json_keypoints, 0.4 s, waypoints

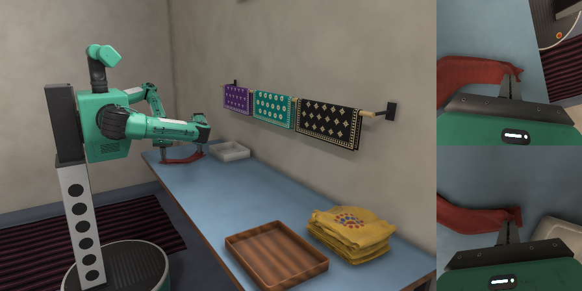R 600 140 39, 0 1 -100, 88 47 0, 3. L 367 151 36, -2 0 -100, -85 53 2, 2. Base. Camera -67 -1464 637, 42 85 -31, 89 -45 -3
{"right": {"points": [600.1, 138.3, 158.9, 589.6, 134.4, 38.8, 610.0, 145.2, 38.9]}, "left": {"points": [369.4, 151.5, 156.4, 357.2, 157.0, 36.6, 376.1, 145.3, 36.2]}, "base": [0.0, 0.0, 0.000]}

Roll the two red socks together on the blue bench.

{"right": {"points": [600.0, 141.3, 142.3, 590.6, 138.1, 22.3, 608.8, 147.7, 22.4]}, "left": {"points": [369.9, 154.0, 140.7, 358.8, 158.9, 20.9, 375.8, 148.4, 20.6]}, "base": [0.1, -0.2, 0.000]}
